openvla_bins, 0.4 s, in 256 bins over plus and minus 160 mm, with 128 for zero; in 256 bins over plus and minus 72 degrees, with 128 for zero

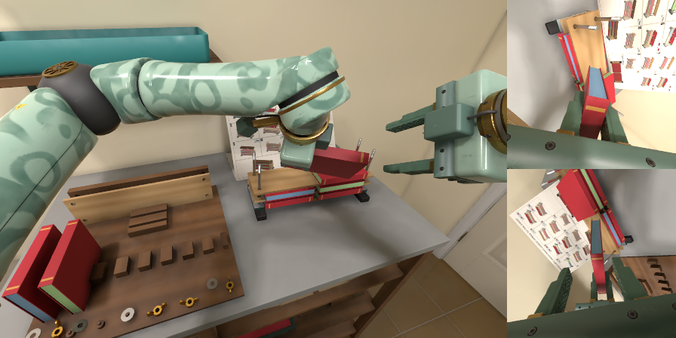R 218 -33 331, -24 10 97, -14 98 -14, 56. L 92 -33 440, 16 26 95, 23 -95 22, 22. Base. Head 18 37. Camera 512, 0 -80 -60

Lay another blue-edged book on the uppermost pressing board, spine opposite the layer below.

107 132 168 126 128 128 129 143 131 119 131 125 121 0 128 128 128 128 128
